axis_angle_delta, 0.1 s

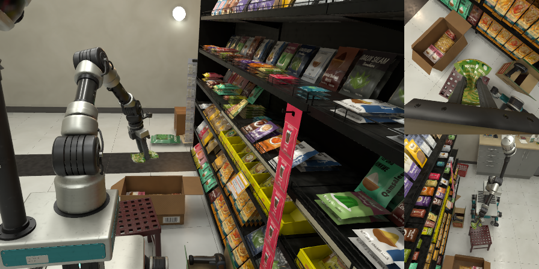R 586 -181 674, 13 -21 -97, -86 -51 -1, 33. Camera -768 -196 1311, 92 -19 -35, -18 -98 6

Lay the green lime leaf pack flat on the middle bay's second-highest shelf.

position: -0.8 -2.9 6.3; rotation: -0.76 -0.31 -0.58 2.6; gripper: 3.2
